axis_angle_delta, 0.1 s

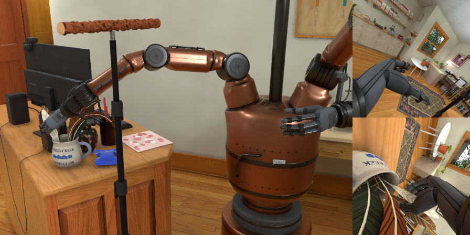R 419 -787 155, -45 -69 -57, 89 -35 -28, 37, tips 13 15 104, 18 64 105, 3 65 105, -10 65 102. L 576 96 351, 1 -99 -11, -100 -1 2, 81, tips 13 10 103, 18 -89 104, 3 -89 105, -11 -90 102. Camera 1413 154 598, -88 -37 -30, -38 92 -1

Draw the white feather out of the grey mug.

right position: 0.1 0.0 0.1; gripper: 3.8; thumb: 0.0 0.0 0.0; index: 0.0 0.0 0.0; middle: 0.0 0.0 0.0; ring: 0.0 0.0 0.0
left position: 0.0 0.0 0.0
